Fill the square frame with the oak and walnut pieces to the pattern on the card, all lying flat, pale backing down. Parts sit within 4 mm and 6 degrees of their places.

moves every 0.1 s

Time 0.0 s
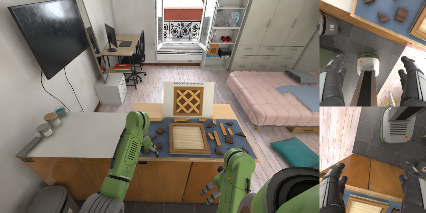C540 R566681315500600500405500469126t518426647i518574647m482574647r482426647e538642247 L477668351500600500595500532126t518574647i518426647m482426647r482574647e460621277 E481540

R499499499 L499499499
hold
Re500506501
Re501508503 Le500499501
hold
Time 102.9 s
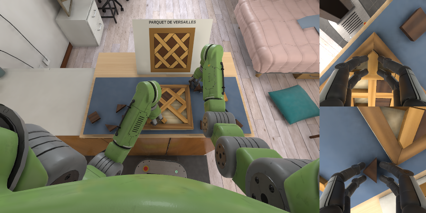C564 R555682367500600500417500556032t518476647i518524647m482524647r482476647e551628290 L489678317500600500429500570019t518518646i518483646m482482646r482518646e452636252 E505564

L500500499500501500500
hold
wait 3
L499500499
L498500499
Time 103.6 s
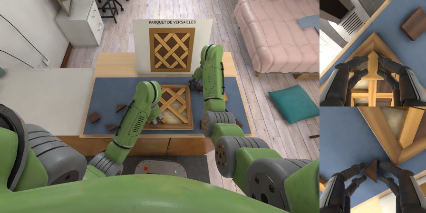C564 R555682367500600500417500556032t518476647i518524647m482524647r482476647e551628290 L489678317500600500430500571019t518518646i518483646m482482646r482518646e452636252 E505564

hold
hold
hold
Rt500505500i500495500m500496500r500505500 L500499500t500494498i500508498m500508497r500492497
Ri500494500m500495500 Lt500499500i500501500m500501500r500499500
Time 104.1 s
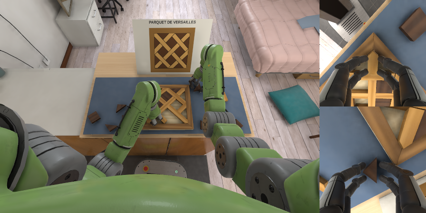C564 R555682367500600500417500556027t518479647i518522647m482522647r482478647e551628290 L488677317500600500430500571020t518518646i518482647m482482646r482518646e452636252 E505564

Rt500505500i500494500m500495500r500506500 L500498499t500501500i500499500m500499500r500501500
Rt500505500i500494500m500495500r500506500 L500497499t500502500i500499500m500499500r500502500
Rt500505500i500494500m500495500r500506500 L500495499t500502500i500498500m500498500r500502500
Rt500505500i500494500m500495500r500506500 L498493499t500502500i500498500m500498500r500502500
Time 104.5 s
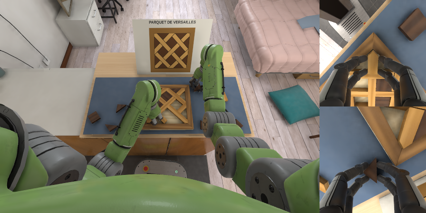C564 R555682367500600500417500556016t518484647i518516647m482517647r482484647e551628290 L488676317500600500430500571024t518521647i518480647m482480647r482521647e452636253 E505564

Rt500501499i500497499m500499499r500502499 L492490502t500507500i500492500m500493500r500507500
R500498499t500504498i500492497m500494498r500507497 L484489509t500512500i500487500m500488500r500512500
R499492499t500508496i500488494m500489495r500511495 L476492524500501500500t500515500i500484500m500484500r500515500
R498484499t500510496i500486494m500486495r500514494 L468497538500502500500
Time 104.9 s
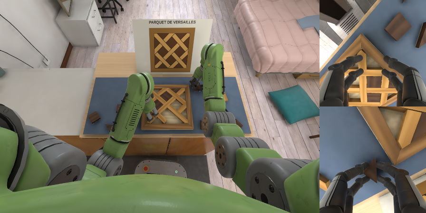C564 R555680367500600500417500556013t519485646i518514646m482516646r482485646e551628291 L481673325501600500430501572051t518534647i518467647m482467647r482533647e452634255 E505564

R489479498500498500500r500513495 L460499544500503500500r500507500
R478477495500495499500 L453499543501503501500
R463479492499491498500 L447499529501503501500
R452484489499489498500 L443499513501503501500
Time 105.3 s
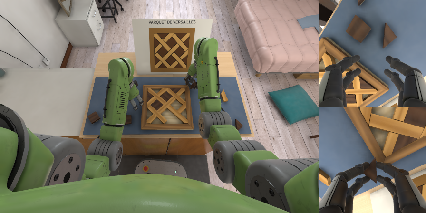C564 R543672364502600500412502548013t519485646i518514646m482515646r482485646e547627289 L460673339501600499433501575059t518537647i518463647m482463647r482537647e452631265 E505564

R443491488499487498500 L444499502501503501500
R439497487499485498500 L446499499501503501500
R437499487499485497500 L449499500
R438499487499485498500 L452500504500502501500
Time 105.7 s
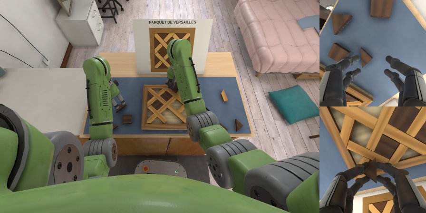C564 R518670360506600500404506528013t519485646i518514646m482515646r482485646e536627289 L438673340501600500436501577059t518537647i518462647m482463647r482537647e449630266 E505564

R438499487499485498500 L452500512500503501500
R439500487499485498500 L452499518500503501500
R444499488499486498500 L455498518501503501500
R450500489499488499500 L460499516
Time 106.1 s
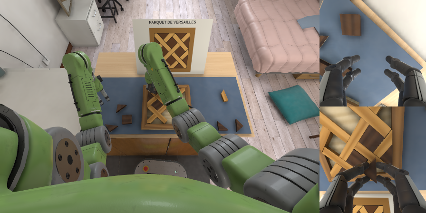C564 R493670355510599500401510507013t519485646i518514646m482515646r482485646e524624288 L419673347501600500440501580059t518537647i518462647m482463647r482537647e443628275 E505564

R462503491500491500500 L470500512501501501500
R476505494500494500500 L481500508500501501500
R489504496 L492500503
L499499500
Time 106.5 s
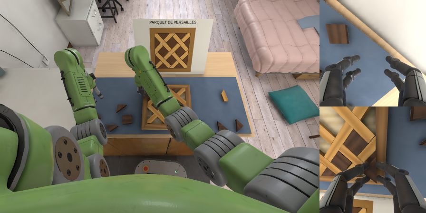C564 R484672353511599500401511500013t519485646i518514646m482515646r482485646e518621289 L411673351501600499440501580059t518537647i518462647m482463647r482537647e439626280 E505564

Le501496498
hold
hold
hold
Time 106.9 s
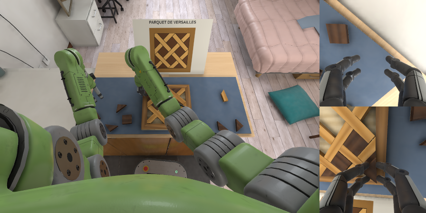C564 R484672353510599500401510500013t519485646i518514646m482515646r482485646e518621289 L411673351500600500440500580059t518537647i518462647m482463647r482537647e439626280 E505564

hold
R502499499
hold
L502499499
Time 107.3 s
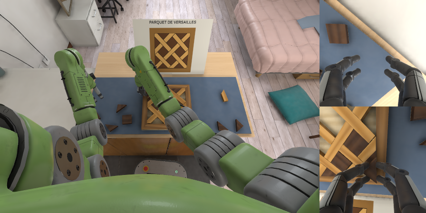C564 R484672353510599500401510500013t519485646i518514646m482515646r482485646e518622289 L411673351500600500440500580059t518537647i518462647m482463647r482537647e439626280 E505564

hold
L501499499
hold
B496500500
B484498500
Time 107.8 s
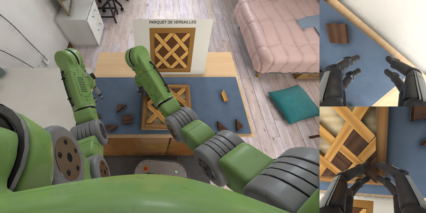C564 R484672353510599500401510500013t519485646i518514646m482515646r482485646e518622288 L411673351500600499440500580059t518537647i518462647m482463647r482537647e439626280 E505564

B468497499
B455495499
B448495499
B449495500
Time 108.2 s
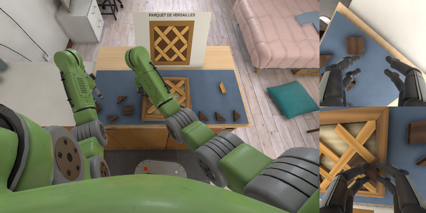C564 R484672352510599500401510500013t519485646i518514646m482515646r482485646e519622287 L411673349500600500440500580059t518537647i518462647m482463647r482537647e439626278 E505564

B458496500
B474497500
hold
hold
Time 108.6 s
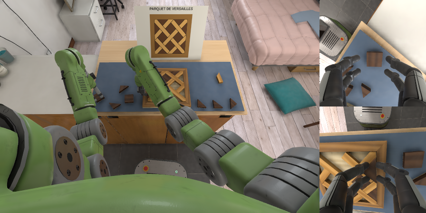C564 R484671356510599501401510500013t519485646i518514646m482515646r482485646e518622293 L411673353500600500440500580059t518537647i518462647m482463647r482537647e439626284 E505564

hold
hold
L501496494501500500500
hold
